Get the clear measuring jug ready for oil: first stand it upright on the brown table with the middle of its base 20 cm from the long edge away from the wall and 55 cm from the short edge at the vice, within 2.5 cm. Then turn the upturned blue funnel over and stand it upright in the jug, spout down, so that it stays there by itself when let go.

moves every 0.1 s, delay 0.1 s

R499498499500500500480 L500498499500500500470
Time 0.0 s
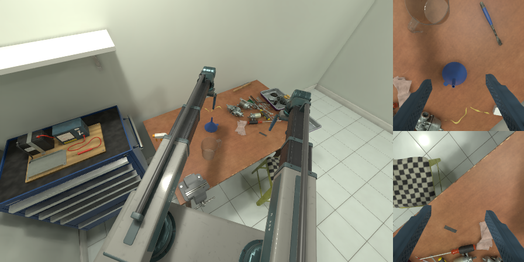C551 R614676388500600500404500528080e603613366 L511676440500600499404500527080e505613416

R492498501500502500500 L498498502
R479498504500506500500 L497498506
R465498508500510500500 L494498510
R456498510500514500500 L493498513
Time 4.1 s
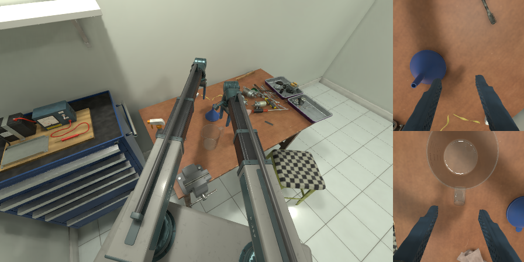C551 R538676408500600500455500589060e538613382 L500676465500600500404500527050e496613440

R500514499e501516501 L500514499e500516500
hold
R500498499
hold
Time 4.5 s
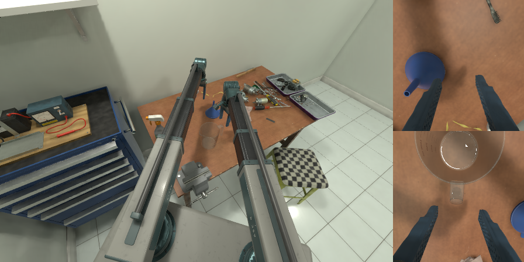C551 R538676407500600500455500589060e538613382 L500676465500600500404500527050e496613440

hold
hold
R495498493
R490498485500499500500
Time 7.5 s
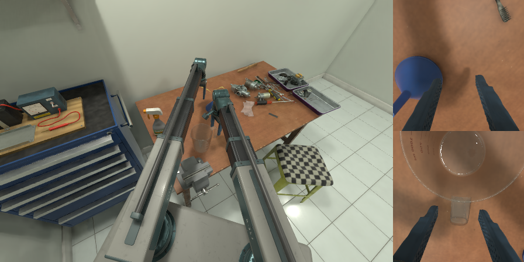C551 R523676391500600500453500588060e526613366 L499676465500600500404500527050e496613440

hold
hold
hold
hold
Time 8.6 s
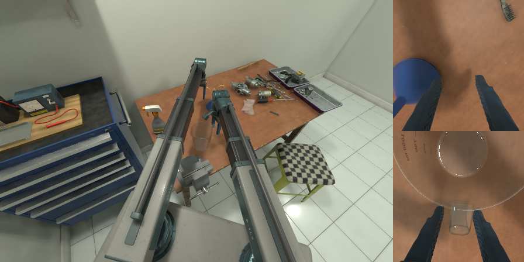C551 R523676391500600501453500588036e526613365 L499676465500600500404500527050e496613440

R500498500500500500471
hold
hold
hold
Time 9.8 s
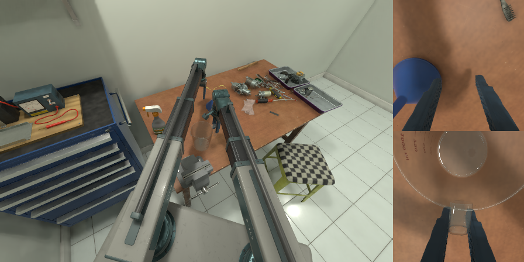C551 R524676391501600500453500588022e526612365 L500676464500600500404500527050e496612440

R500472499500500501500e501477501 L500472499e500477500
R500475499e501477502 L500475499e500477500
R500481499e501483502 L500481499e500483500
R500490499 L500490499
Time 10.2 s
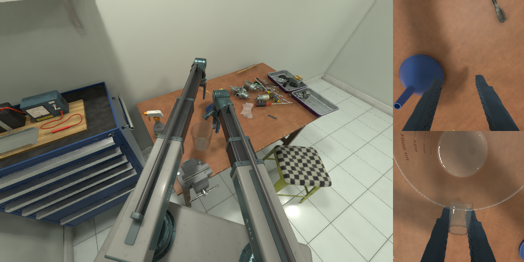C551 R524676391500600501453500588022e526612365 L500676465500600500404500527050e496612440

hold
hold
hold
R501497500
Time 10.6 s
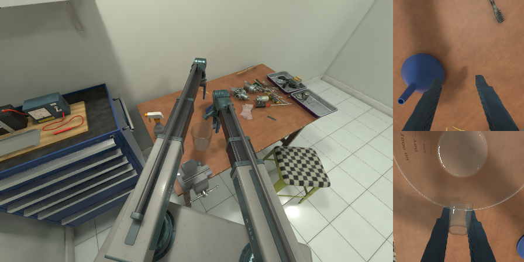C551 R524676391500600501453500588022e526613365 L500676464500600500404500527050e496613440

R508497504
R517497510
R528498516
R536498521 L501497499
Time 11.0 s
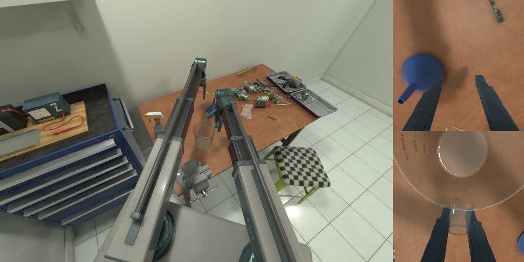C551 R528676394500600500453500588022e529613368 L500676465500600500404500527050e496613440

R540498524 L506497499
R541498525 L512498499
R540498525 L516498500
R540498524 L518498500
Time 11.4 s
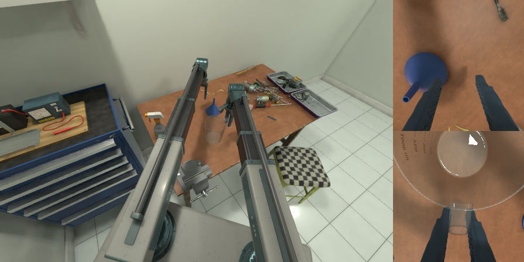C551 R545676404500600500453500588022e542613377 L503676465500600500404500527050e498613440

R540497524 L521498499
R540498524 L522498499
R540498524 L522498499
R541498524 L523498499
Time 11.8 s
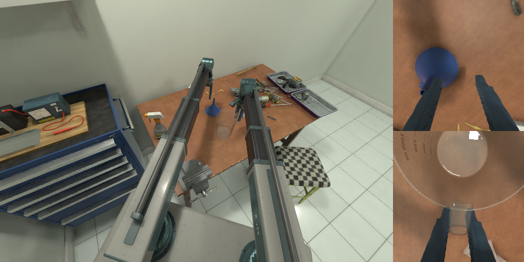C551 R564676416500600500453500588022e560613391 L512676465500600500404500527050e507613440

R540498524 L524498499
R538498523 L524498500
R533497520 L521498500
R527497516 L516498499
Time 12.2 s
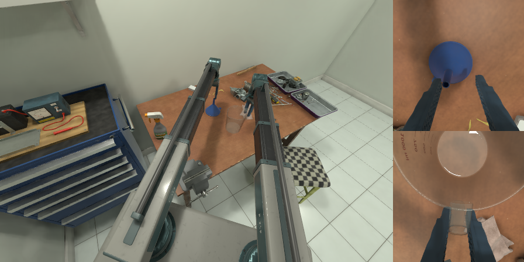C551 R578676425500600500453500588022e571613399 L521676465500600500404500527050e514613441

R519497511 L512497499
R513497507 L508497499
R507497504 L504498499
hold
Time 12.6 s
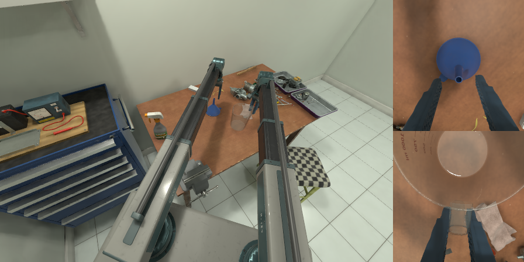C551 R586676430500600500453500588022e579613405 L526676465500600500404500527050e519613441

L500498499
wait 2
R499502499e500505502 L500502499e500505501
R500510499e500513502 L499510499e500513501
R500519499e501520502 L499519500e500520501
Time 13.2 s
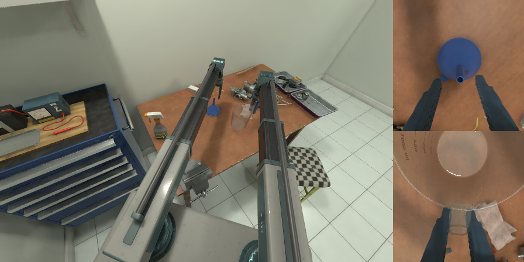C551 R586676430500600501453500588022e579613405 L526676465500600500404500527050e519613441

R500523499e501523502 L500523500e500523501
R499522499e500523502 L500522499e500523500
R499517499e500520502 L500517499e500520500
R500508499e501511502 L500508499e500511500
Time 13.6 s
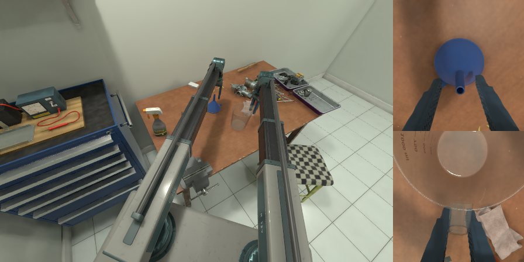C551 R586676430500600501453500588022e579614405 L526676465500600500404500527050e519614441

R500500499
R500497500500500500500
hold
hold
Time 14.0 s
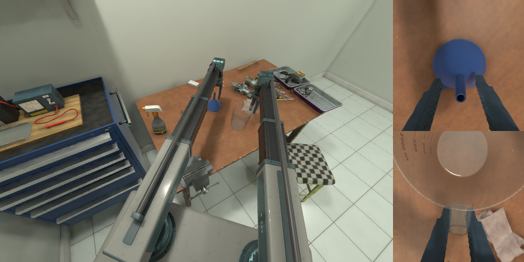C551 R586676430500600500453500588022e580613405 L526676465500600500404500527050e519613441

R500497499500500501523 L498497499500500500462
R500498499500500500500
L498497499
hold
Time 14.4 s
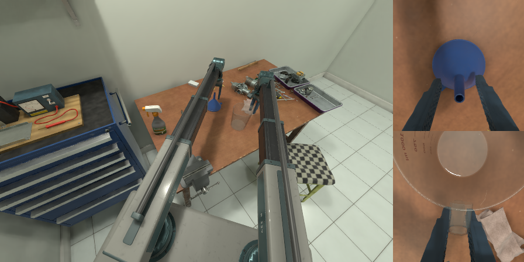C551 R586676430500600500453500588022e580613405 L525676465500600500404500527050e519613441

hold
hold
hold
L500498499501500500492
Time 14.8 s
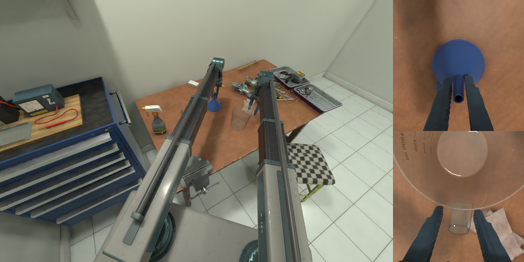C551 R586676430500600500453500588045e579613405 L525676465500600500404500527017e519613441

hold
L500498500500500500500
hold
hold
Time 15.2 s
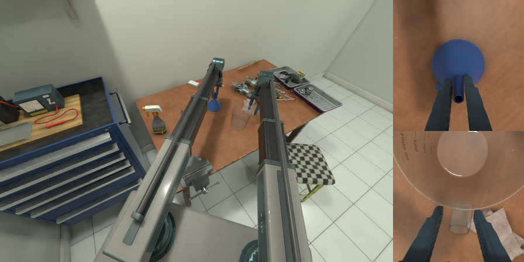C551 R586676430500600500453500588045e580613405 L525676465500600500404500527017e519613441

hold
R500496499 L499495499
R500489499e500491500 L499489499e500491500
R499481499e500483501 L500481499e500483501
R499473499e500479501 L500473499e500479501
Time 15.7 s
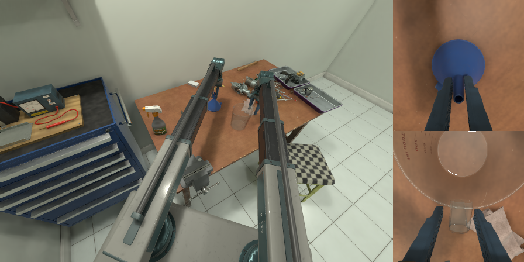C551 R586676430500600500453500588045e580613405 L525676465500600500404500527017e519613441

R500469499e500477501 L500468499e500477501
R500467499e501477501 L500467499e500477501
R500469499e501477501 L500468499e500477501
R500470500e501477501 L500470499e500477501
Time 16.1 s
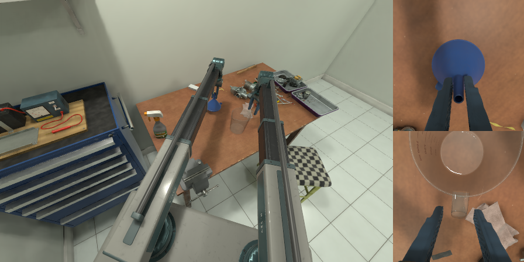C551 R586676430500600500453500588045e580613405 L525676465500600500404500527017e519613441

R500474500e501477501 L500474499e500477501
R500482499e500485501 L500482499e500485501
hold
hold
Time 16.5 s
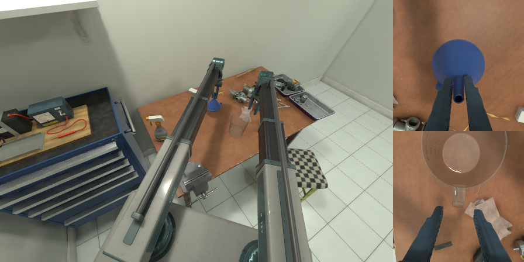C551 R586676430500600500453500588045e580613405 L525676465500600500404500527017e519613441

hold
hold
R499498499501500501500 L499497499500500499500
R495497497502501504500 L496497500499500496500
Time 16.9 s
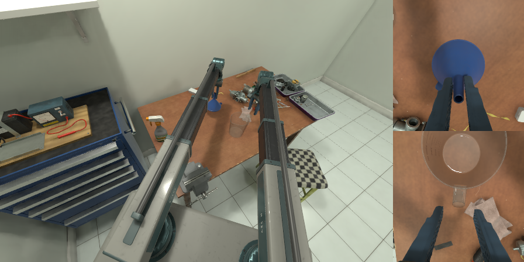C551 R586676430500600500453500588045e580613405 L525676465500600500404500527017e519613441

R492497494503503509500 L493497502497500492500
R487495492504504513500 L490495503495500487500
R485493490505504516500 L489493503494500484500
R483489489506505517500 L490490502494500483500
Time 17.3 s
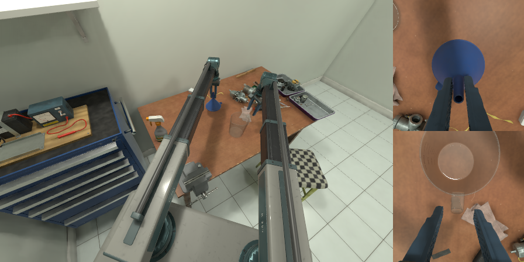C551 R583676428489599504457492590045e583613401 L523676466511599496404511527017e511613444

R483487489506505518500 L493487499494500484500
R483484490506505518500 L496485496493500484500
R483482490506505518500 L498483494493500483500
R484479490507505518500 L499480493494500483500
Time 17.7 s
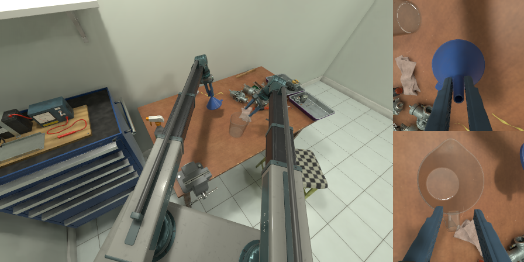C551 R576672424466593514467474591045e589613391 L520672466534593487410536525017e496613449

R485477490507505518500 L501478492494499483500
R486475490506505517500 L502476491493499483500
R486473491506505518500 L503474490493500483500
R487471492506505518500 L504472489494500483500
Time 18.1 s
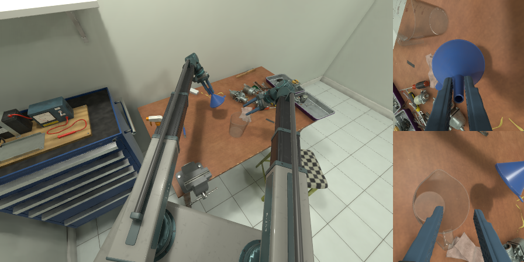C551 R569662420443578527485458590045e595613379 L520663463558579479423561519017e481613451

R488469492506505518500 L505470488494500483500
R489467493506505518500 L506468488493500483500
R490466494506505518500 L507466488493500483500
R494465496506505517500 L508464487493500482500
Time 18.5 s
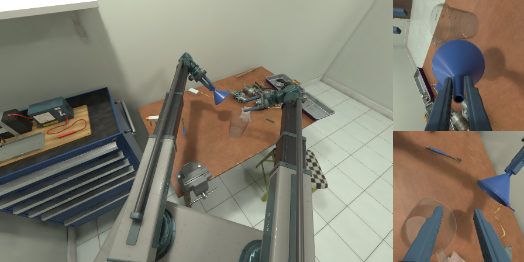C551 R564652418429561536501450587045e598613372 L522653459573563473438577513017e476613450

R496463496507505518500 L509462486493500482500
R498461497507504518500 L510461486493500482500
R499460498506504518500 L512459485493500482500
R500460500506505518500 L512458484493500482500
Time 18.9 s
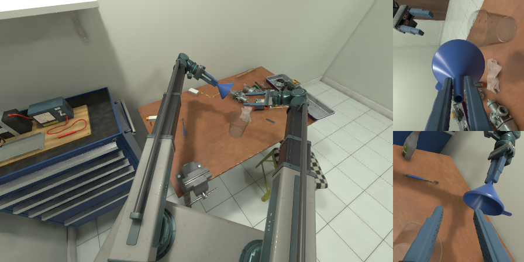C551 R562636416419535547522445580045e602613364 L527637453587537468462592504017e472613448

R500459499506505518500 L514456483493499481500
R500459499506505517500 L515456483493499481500
R499461500506505517500 L516456483493500482500
R493466504505504514500 L516456483493500482500
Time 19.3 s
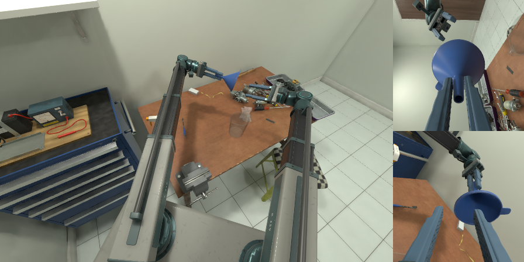C551 R562622417417513554539446574045e603613360 L532622447593514466484599496017e473613443

R485472509505503511500 L515457484494500482500
R480483512503502507500 L510471489496500488500
R478492513 L504487495
R481497512
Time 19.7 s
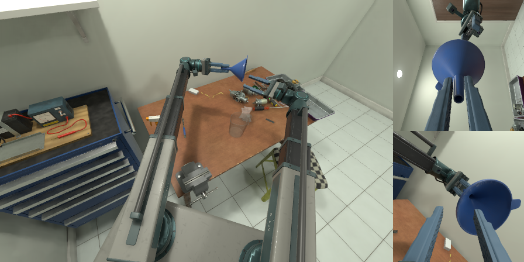C551 R557612420418497558551449569045e597613361 L537607441593490466506599488017e478613438

R485498509
R492498505
hold
hold
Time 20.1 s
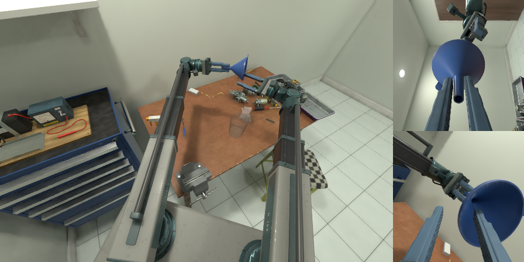C551 R551611424419496558551449569045e592613365 L538607441593489466507599487017e478613438

hold
hold
hold
R500498498 L499497498
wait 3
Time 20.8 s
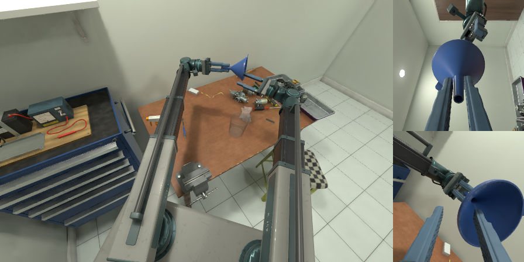C551 R551611424419496558552449569045e592613365 L537607441593489466507599487017e478613437

R501499500500500500460
R502499501500500499460
R501499500500500500460
R500498499500500500460
R500498499500500500472
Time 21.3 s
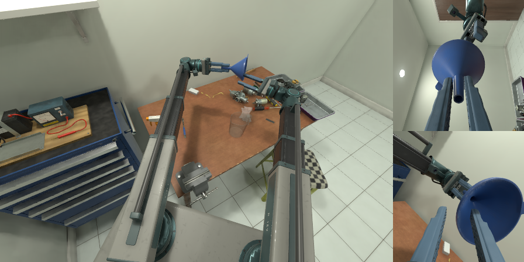C551 R552612425419497558551449569028e593613365 L537607441593489466507599487017e478613437

hold
hold
hold
hold
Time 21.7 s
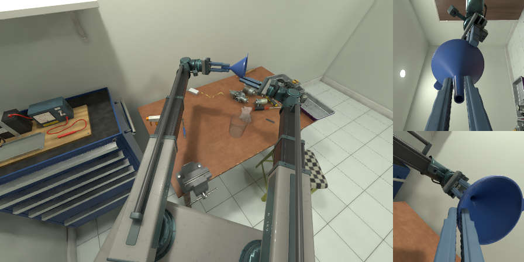C551 R552611425419497558552449569005e593613365 L537607441593489466507599488017e478613437

hold
L500498499499500500538
hold
hold
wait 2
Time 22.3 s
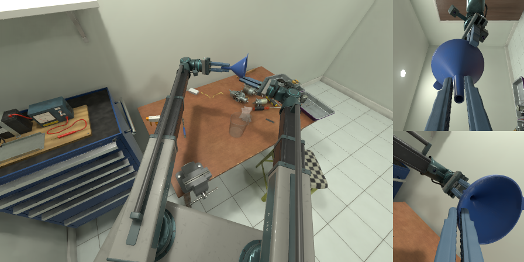C551 R552611425419497558552450569005e593613365 L537606441593489466507599487017e478613437

hold
hold
hold
hold
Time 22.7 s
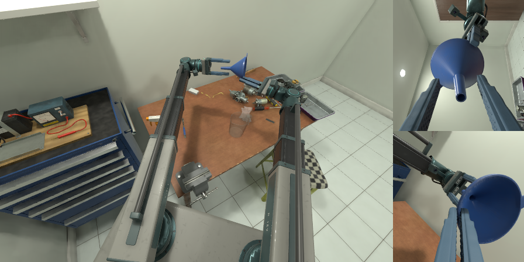C551 R552612425419497558551449569004e593613365 L537607441593489466507599487055e478613437

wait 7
R504498495 L488498503
R509499491 L474498509
R513502488499500498500 L460498514
R517508486499500495500 L455498515
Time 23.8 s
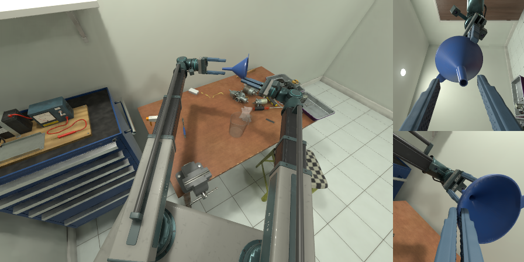C551 R554612423419497558551449569004e594613364 L531607444593489466507599487055e473613439

R522519482497500490500 L462498513
R526530478495500486500 L476498508
R527536477494500483500 L489498503
R526538478494500482500
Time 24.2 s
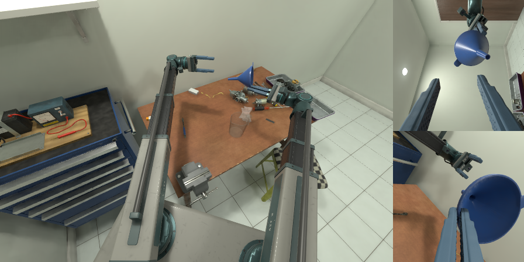C551 R564621415419513558543446572004e601613358 L517607449593489466507599487055e460613445

R522538481494500481500
R520537483494501481500
R516536485494501482500
R514535486493500482500
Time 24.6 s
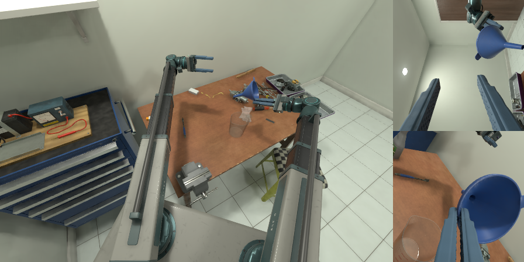C551 R573639407428541556527442577004e606613350 L516607449593489466507599487055e459613445

R511533488494500482500 L499498499
R508531491494500482500
R503530493494501482500
R499528497494501482500
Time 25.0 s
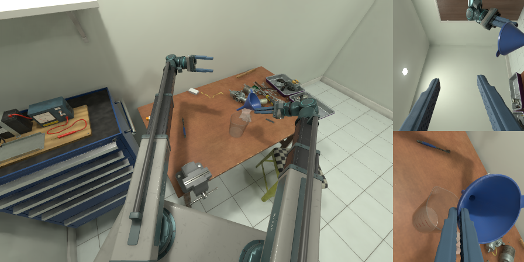C551 R577651404439560552514444582004e603613349 L516607449593489466507599487055e459613445

R495526499494500481500
R493524501494500482500
R491521502494501482500
R491519502494501482500
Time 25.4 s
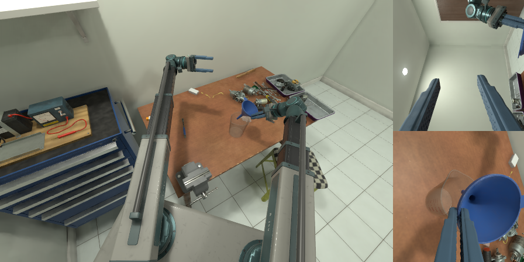C551 R574663404461580545500451587004e589613352 L516607449593489466507599487055e459613445

R490517502494500482500
R490514502494500482500
R491510502495501484500
R493506501496501488500
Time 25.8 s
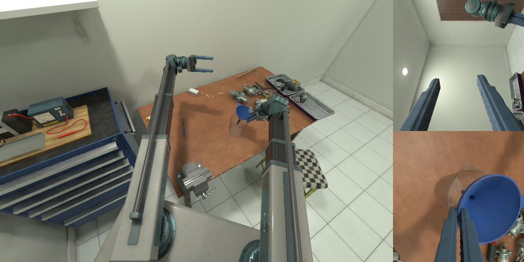C551 R571670405480590539489459590004e578613356 L516607449593489466507599487055e459613445

R495503501497500492500
R496501501498500494500
R498500500
hold
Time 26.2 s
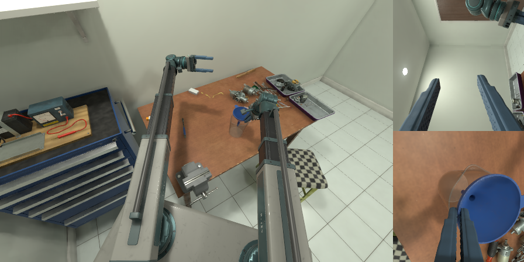C551 R569672406491593535485464592004e569613359 L516607449593489466507599487055e459613445

L501498498
hold
hold
L500498499
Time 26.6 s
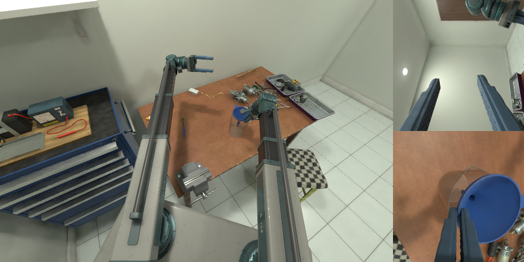C551 R569672406491593535486464592004e568613359 L516607449593489466507599487055e459613445

R500501499 L500500499
R500507499e500508500 L500506499e500508501
R500513499e500515500 L500513499e500515501
R500515499e500517501 L500515499e500517501
R500511499e500513501 L500511499e500513501
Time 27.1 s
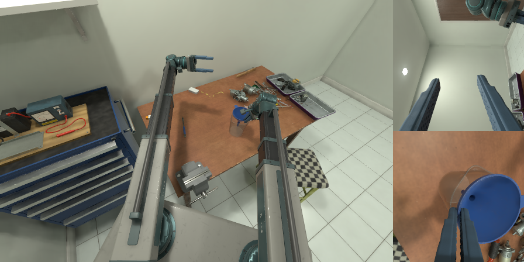C551 R569672406491593535486464592004e568614359 L516606449593489466507599487055e459614445

hold
hold
hold
R500498499
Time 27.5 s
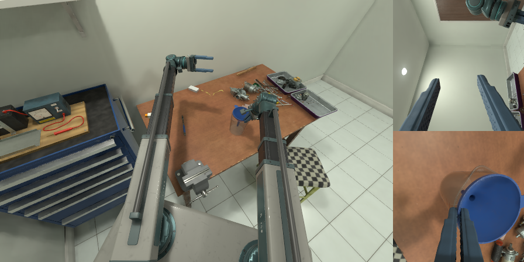C551 R569672406491593535486464592004e568613359 L516606449593488466507599487055e459613445

hold
R500498499500500500526
hold
hold
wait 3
